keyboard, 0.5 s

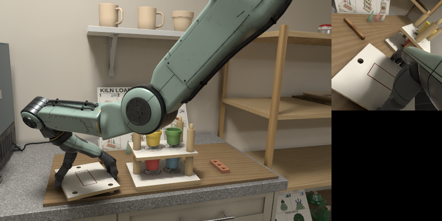R -239 396 794, 0 100 0, 85 0 53, 115, tips 20 -25 140, 27 139 140, 5 139 142, -16 139 138. Base. Camera 426, 1 20 98, 100 -4 0

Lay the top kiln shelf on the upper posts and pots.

> a1 r13 w4 q1
